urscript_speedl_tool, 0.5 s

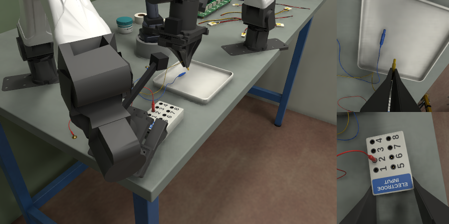R -31 375 452, 28 84 47, 87 -1 -49, 60. L 45 332 638, -8 99 -12, 86 1 -50, 5. Camera 1245, 1 60 80, 100 -1 0

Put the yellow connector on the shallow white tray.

speedl(in_tool([0.000, 0.000, 0.000, 0.00, 0.00, 0.00]), a=5) # right
rq_move(87) # right
speedl(in_tool([0.064, -0.003, 0.058, -0.01, 0.61, 0.00]), a=5) # left
rq_move(255) # left
